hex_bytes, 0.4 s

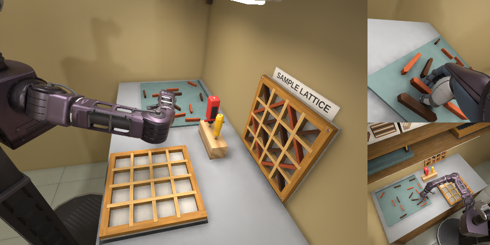R -95 587 792, 0 100 0, -28 0 96, 20, tips 13 23 105, 20 55 106, 6 56 105, -9 34 55, -18 33 50. Base. Camera 614, 3 61 79, 100 -5 0

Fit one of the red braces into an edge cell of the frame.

7FC7FF80D800800800DFE7FF8438008007B48008007C0809800800800800800800800800800
